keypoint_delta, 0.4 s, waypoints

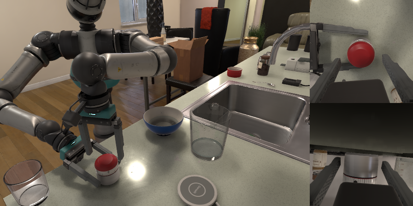R -150 414 412, 84 33 -42, 45 0 89, 80. L -147 345 410, -1 100 0, 97 1 -23, 80. Camera 437, -2 45 89, 100 4 0

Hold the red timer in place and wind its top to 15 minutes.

R448471525 L500450500500500500500500500
